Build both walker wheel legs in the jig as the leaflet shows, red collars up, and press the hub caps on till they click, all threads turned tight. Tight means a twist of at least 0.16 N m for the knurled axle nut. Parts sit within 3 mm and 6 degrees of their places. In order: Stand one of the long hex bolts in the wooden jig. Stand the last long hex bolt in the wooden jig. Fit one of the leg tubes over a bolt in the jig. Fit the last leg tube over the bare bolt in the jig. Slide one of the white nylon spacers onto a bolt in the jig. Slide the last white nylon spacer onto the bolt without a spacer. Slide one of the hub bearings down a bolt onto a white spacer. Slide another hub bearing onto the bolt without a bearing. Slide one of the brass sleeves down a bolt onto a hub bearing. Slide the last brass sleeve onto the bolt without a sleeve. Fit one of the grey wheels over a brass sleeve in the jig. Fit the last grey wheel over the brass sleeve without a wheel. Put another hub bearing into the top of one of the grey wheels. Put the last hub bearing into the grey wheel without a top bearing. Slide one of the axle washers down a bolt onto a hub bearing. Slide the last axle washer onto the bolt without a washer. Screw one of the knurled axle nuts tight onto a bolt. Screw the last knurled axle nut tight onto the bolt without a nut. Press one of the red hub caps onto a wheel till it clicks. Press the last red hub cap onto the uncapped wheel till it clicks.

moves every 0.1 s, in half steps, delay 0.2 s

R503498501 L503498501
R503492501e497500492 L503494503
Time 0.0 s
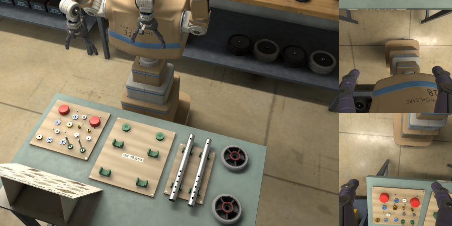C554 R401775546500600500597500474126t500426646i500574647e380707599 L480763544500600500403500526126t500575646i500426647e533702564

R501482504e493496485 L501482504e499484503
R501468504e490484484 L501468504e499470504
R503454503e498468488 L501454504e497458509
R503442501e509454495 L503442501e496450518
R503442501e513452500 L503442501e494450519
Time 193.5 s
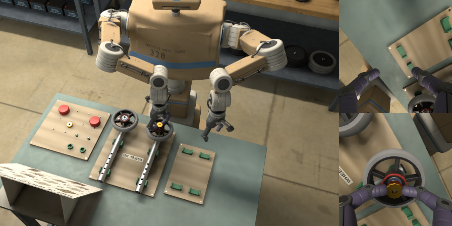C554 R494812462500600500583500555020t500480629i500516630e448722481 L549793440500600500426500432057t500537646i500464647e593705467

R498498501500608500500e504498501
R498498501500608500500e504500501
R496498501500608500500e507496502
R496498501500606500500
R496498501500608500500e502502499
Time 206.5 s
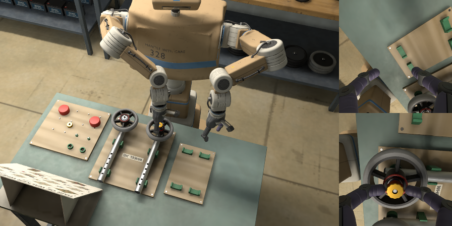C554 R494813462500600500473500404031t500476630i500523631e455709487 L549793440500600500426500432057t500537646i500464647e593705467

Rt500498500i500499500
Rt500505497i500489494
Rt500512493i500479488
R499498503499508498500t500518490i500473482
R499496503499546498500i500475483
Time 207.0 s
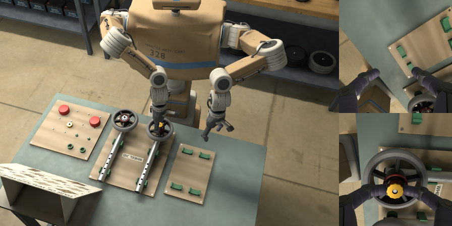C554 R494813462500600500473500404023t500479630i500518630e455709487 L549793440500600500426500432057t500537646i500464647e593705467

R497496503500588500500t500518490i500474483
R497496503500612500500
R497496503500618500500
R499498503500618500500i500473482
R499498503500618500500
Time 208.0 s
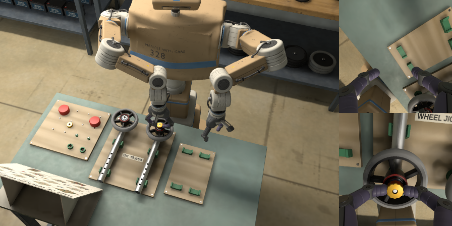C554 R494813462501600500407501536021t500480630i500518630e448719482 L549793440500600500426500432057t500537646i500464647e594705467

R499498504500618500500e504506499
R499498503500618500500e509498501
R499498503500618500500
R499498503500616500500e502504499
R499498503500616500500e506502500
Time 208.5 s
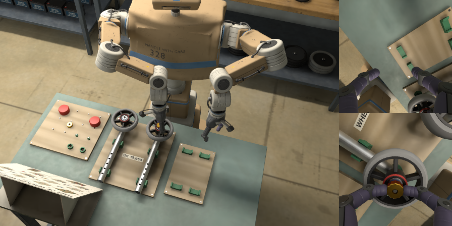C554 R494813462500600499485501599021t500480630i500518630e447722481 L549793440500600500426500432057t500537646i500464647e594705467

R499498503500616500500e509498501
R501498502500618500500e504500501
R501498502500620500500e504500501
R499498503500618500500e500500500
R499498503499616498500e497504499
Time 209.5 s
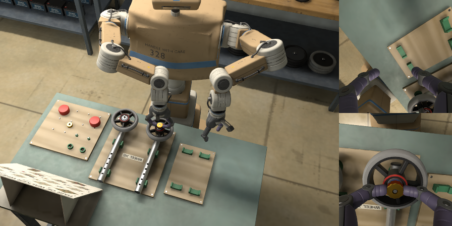C554 R494813462499600500594501466021t500481630i500518630e449723481 L549793440500600500426500432057t500537646i500464647e593705467

R497498503500616500500e497504499
R497498503500610500500
R499498503500570500500
R499498503500530500500
R499498503
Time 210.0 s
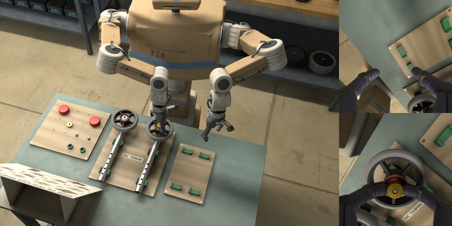C554 R494813462500600500523501403021t500481630i500518630e448724481 L549793440500600500426500432057t500537646i500464647e594705467

hold
Rt500514492i500479488
Rt500505498i500492497
R499498503499496498500t500499500i500501500
R499498503499482498500t500497500i500503500
R497498503500464500500t500495500i500505500
R499498503500432500500
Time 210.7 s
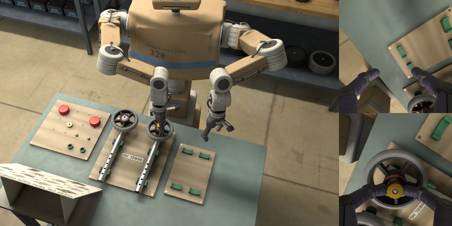C554 R494813462500600501518501402022t500480630i500518631e448725481 L549793440500600500426500432057t500537646i500464647e594705467

R499498504500404500500t500498500e511476507
R499496504500390500500
R499496504500388500500
R499496503500384500500
R499498503499386498500e511474509
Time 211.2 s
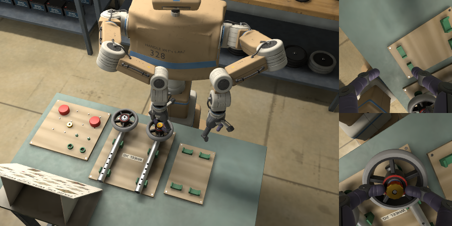C554 R494813462500600501573501432031t500475630i500523631e449721482 L549793440500600500426500432057t500537646i500464647e594705467

R497498505499386498500
R497496505500388500500
R497496503500388500500
R499498503500388500500
R497498503500386500500e506492504
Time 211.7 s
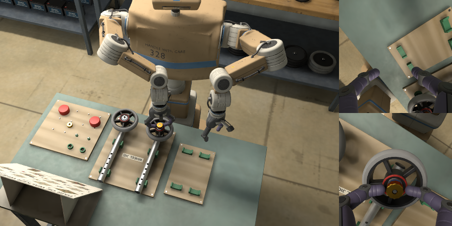C554 R494813462500600500596500527031t500476630i500523631e452714484 L549793440500600500426500432057t500537646i500464647e593705467

R497498503500386500500e500500500
R497498503499384498500e497506497
R497498503499386498500e497502499
R497496503498384501500e497502499
R497496503498386501500
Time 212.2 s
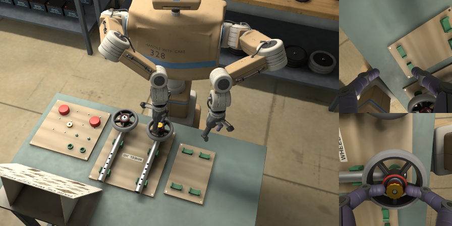C554 R494813462500600500529500596031t500476630i500523631e452712485 L549793440500600500426500432057t500537646i500464647e593705467

R499498503500386500500e502502499
R499498503500386500500e499504498
R498498501500386500500e497506497
R496498501500386500500e499504498
R497498503500386500500e499504498
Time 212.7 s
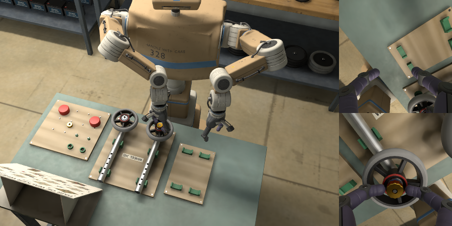C554 R494813462500600500434500575031t500476630i500523631e452712485 L549793440500600500426500432057t500537646i500464647e593705467

R499496503500384500500
R499496503499386498500e500502500
R498498501499384498500e497508497
R498498501500386500500e499506498
R498498501500384500500e504504499
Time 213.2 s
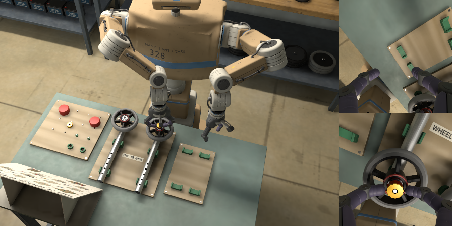C554 R494813462500600500401500483031t500476630i500523631e453711485 L549793440500600500426500432057t500537646i500464647e593705467

R499498503500386500500
R499498503499394498500
R499496503499432498500
R499496503
R499498503500496500500
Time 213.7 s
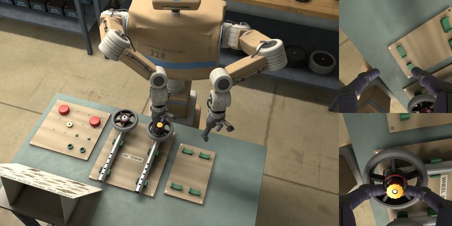C554 R494813462500600501461501408031t500476630i500523631e454711486 L549793440500600500426500432057t500537646i500464647e594705467

hold
Rt500507500i500495500
hold
Ri500495500
Rt500498500i500494500
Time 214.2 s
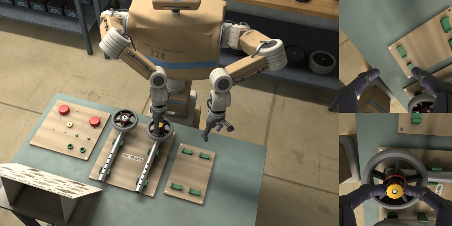C554 R494813462500600501472501404027t500478630i500522631e454710486 L549793440500600500426500432057t500537646i500464647e593705467

Rt500504497i500489495
Rt500511493i500480488
R499498503500508500500t500518488i500475481
R499496503500546500500t500517490i500476483
R499496503498588501500t500519490i500474483
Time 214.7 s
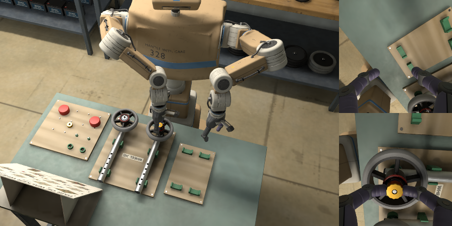C554 R494813462500600501471501404020t500480629i500517630e454710486 L549793440500600500426500432057t500537646i500464647e593705467

R497496503498612501500
R497496503500616500500
R497496503500620500500
R497496503500620500500
R497496503498616501500
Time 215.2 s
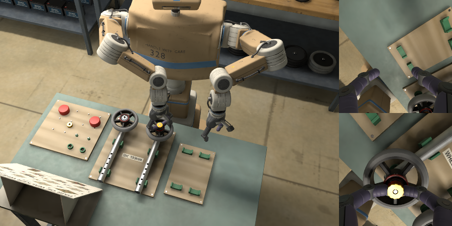C554 R494813462501600501410501456019t500482630i500517630e451714484 L549793440500600500426500432057t500537646i500464647e594705467

R499498503499618503500
R499498503501618502500
R499498504500618500500
R497498505500618500500e497512497
R497498505500618500500e502504499
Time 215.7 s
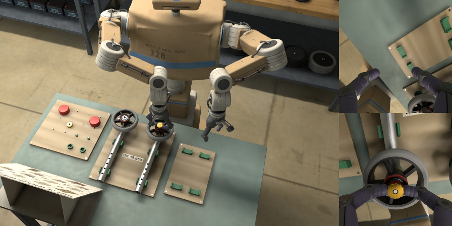C554 R494813462500600500417500555019t500482630i500517631e448721482 L549793440500600500426500432057t500537646i500464647e594705467

R499496504501616502500e509498501
R499496504501616502500e509498501
R499498504500616500500e506502500
R499498504500618500500e502502499
R499496504502616499500e502504499
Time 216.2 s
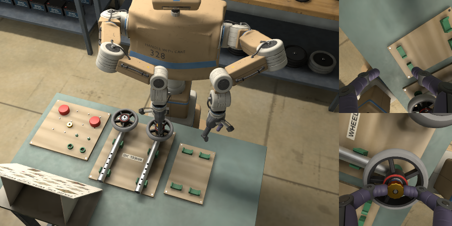C554 R494813462500600499506501600019t500482630i500517631e448722481 L549793440500600500426500432057t500537646i500464647e594705467

R501498502502618499500e504500501
R501498502500618500500e504500501
R501496502500618500500e502502499
R499496503499618498500e499508498
R499498503499618498500e497504499
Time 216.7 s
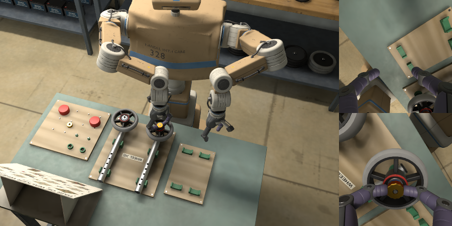C554 R494813462499600500589501546019t500482630i500517631e449722481 L549793440500600500426500432057t500537646i500464647e594705467

R499498503499616498500e500500500
R499498503501616497500e500502500
R498498501501618497500e500500500
R498498501499620498500
R498498501500616500500
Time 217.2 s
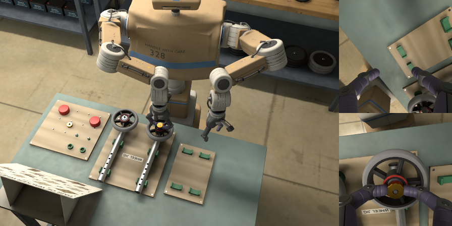C554 R494813462499600500584501446019t500482630i500517631e449723481 L549793440500600500426500432057t500537646i500464647e594705467

R499498503500608500500e497514497
R499498503499570498500
R499496503497530499500
hold
hold
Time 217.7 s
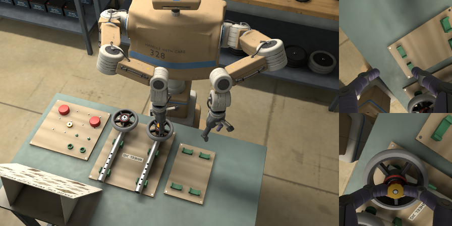C554 R494813462500600501517501401019t500482630i500517631e448725481 L549793440500600500426500432057t500537646i500464647e594705467

Rt500513492i500479487
R498498501500496500500t500505498i500492497
R498498501500482500500t500499500i500501500
R499498503500464500500t500497500i500503500
R499498504500434500500t500495500i500505500
R499498504500406500500t500494500i500506499e508478506
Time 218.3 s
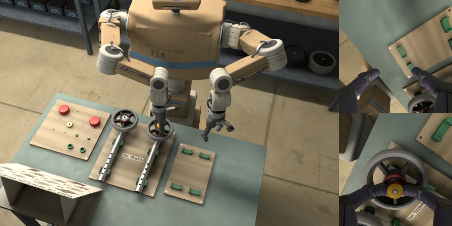C554 R494813462500600501524501403022t500480630i500518631e448725481 L549793440500600500426500432057t500537646i500464647e594705467

R499498503499392498500
R499496503499386498500t500499500i500502500
R497496505500388500500t500501500
R497498505500388500500e514474510
R499498504500388500500t500501500
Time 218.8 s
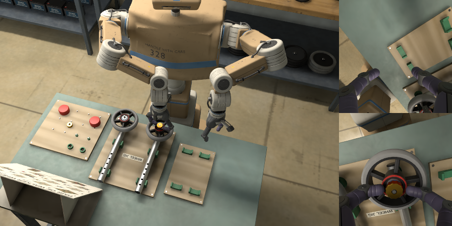C554 R494813462500600500589500455033t500474630i500524630e449720482 L549793440500600500426500432057t500537646i500464647e594705467

R499496504500388500500
R497496503500386500500
R497498503499388498500
R497498503499388498500e505494503
R497498503500386500500e499504498
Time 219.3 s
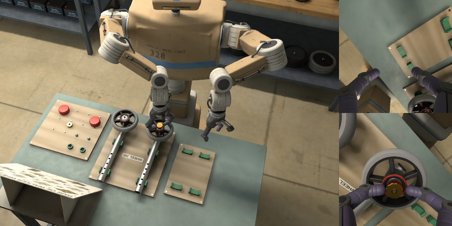C554 R494813462499600500587501550032t500476630i500524631e452714485 L549793440500600500426500432057t500537646i500464647e594705467

R497498503500388500500e499504498
R499498503500388500500e500500500
R497496503498388501500e502502499
R497496503498390501500
R497498503499390498500e500500500
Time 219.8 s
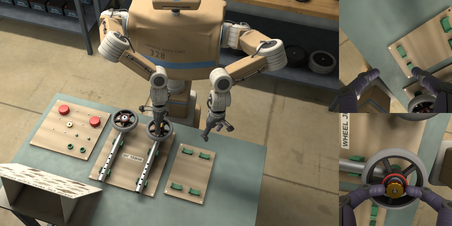C554 R494813462500600500504500600032t500476630i500524631e453713485 L549793440500600500426500432057t500537646i500464647e593705467

R499498503500388500500e495504497
R498498501500388500500
R498498501500388500500e499504498
R497496503500386500500e497508497
R497498503500386500500
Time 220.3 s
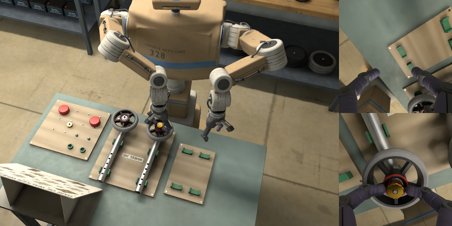C554 R494813462500600500419500559032t500476630i500524631e453712485 L549793440500600500426500432057t500537646i500464647e593705467

R498498501500388500500e500502500
R498498501500388500500e499504498
R499498503499390498500e499504498
R499496503499388498500e499504498
R498496501500388500500
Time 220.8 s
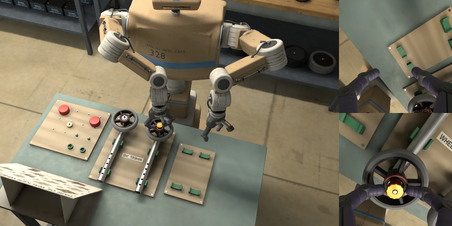C554 R494813462500600500407500464032t500476630i500524631e452713485 L549793440500600500426500432057t500537646i500464647e594705467

R498498501500394500500
R501498502500432500500
hold
hold
R497498503499500498500
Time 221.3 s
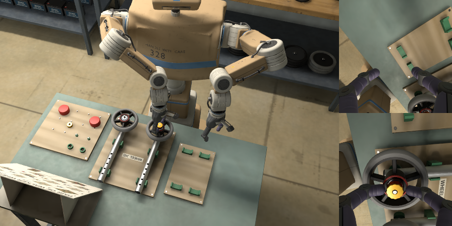C554 R494813462500600501461501408032t500476630i500524631e454711486 L549793440500600500426500432057t500537646i500464647e594705467

hold
hold
Rt500504500i500495500
hold
Rt500504500i500495500
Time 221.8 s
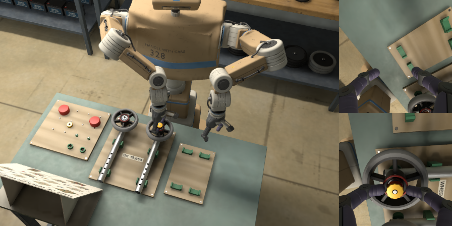C554 R494813462501600500461501408032t500476630i500524631e454711486 L549793440500600500426500432057t500537646i500464647e593705467

Rt500503500i500495500
Rt500501499i500495498
Rt500507495i500485491
Rt500514491i500476484
Rt500516490i500475483
R499496503498508501500t500518490i500474483
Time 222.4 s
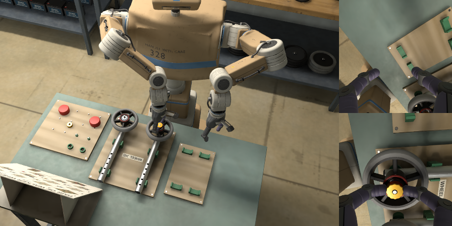C554 R494813462500600501461501408021t500480629i500517630e453711486 L549793440500600500426500432057t500537646i500464647e593705467

R499494503498544501500i500474484
R498496501500584500500
R496496501500604500500i500474483
R497496503500608500500
R497496503498612501500
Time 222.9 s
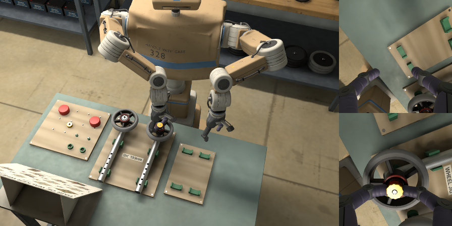C554 R494813462501600501429501430019t500480630i500516630e452712485 L549793440500600500426500432057t500537646i500464647e594705467

R497496503499610503500
R497496503501610502500
R497496503500612500500
R499496504500610500500
R499496504500610500500
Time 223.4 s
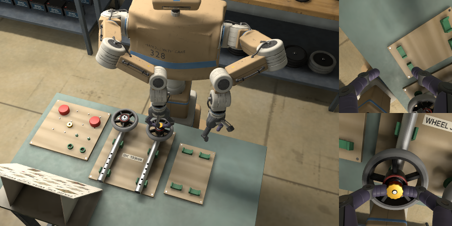C554 R494813462500600500402500520019t500481629i500516630e449718482 L549793440500600500426500432057t500537646i500464647e594705467

R499496504500612500500e499514496
R499496504500612500500
R501496504501610502500e509498501
R501496502500610500500
R499496503500612500500e505492503
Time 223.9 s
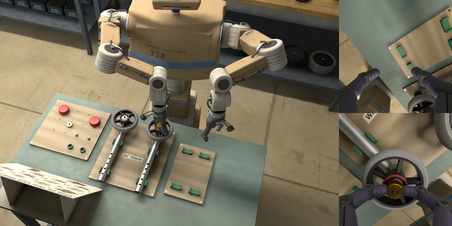C554 R494813462501600500463500593019t500481630i500516630e447723481 L549793440500600500426500432057t500537646i500464647e594705467

R499496503500610500500
R499494503500608500500e504498501
R499496503500610500500e504500501
R499496503500610500500e503496501
R499494503500612500500
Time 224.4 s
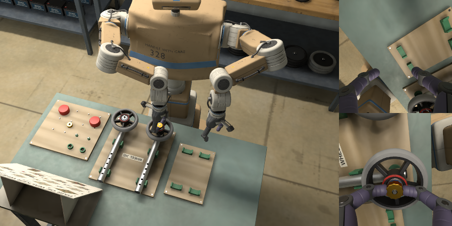C554 R494814462500600500556500583019t500481630i500516630e448723481 L549793440500600500426500432057t500537646i500464647e594705467

R499494503500612500500e502502499
R498496501500612500500e503496501
R499494503500610500500e503496501
R499494503500610500500e500500500
R498496501500610500500e500500500
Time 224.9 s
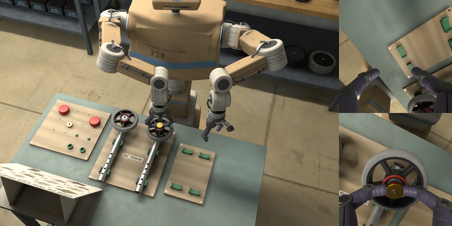C554 R494814462499600500600501498019t500481630i500516630e449723481 L549793440500600500426500432057t500537646i500464647e594705467

R498496501500604500500e498496501
R499494503500566500500
R499494503500528500500
hold
hold
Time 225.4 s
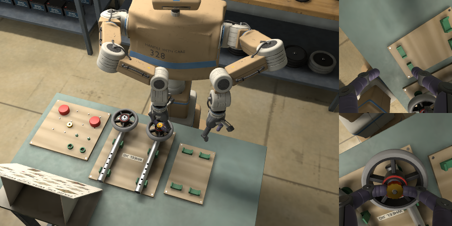C554 R494814462499600501570501429019t500481630i500516630e449723481 L549793440500600500426500432057t500537646i500464647e594705467

hold
hold
R499492503
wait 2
R497492503497516499500
R497492503497528499500
R499492503500522500500
